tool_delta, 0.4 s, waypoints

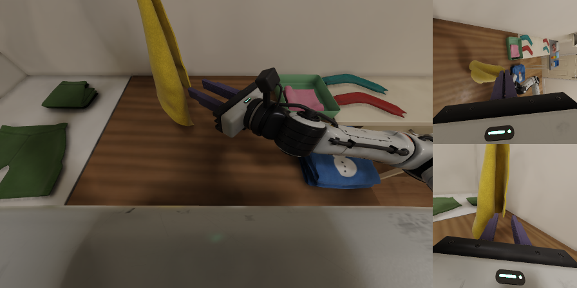R -43 245 321, -70 18 69, 70 0 71, 37. L -132 17 333, 65 74 18, 75 -66 0, 3. Base. Head 0 58. Camera 422, 0 85 53, 100 0 0

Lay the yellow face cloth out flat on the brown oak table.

R504497543500500500500 L500500500500500500497 B500500500
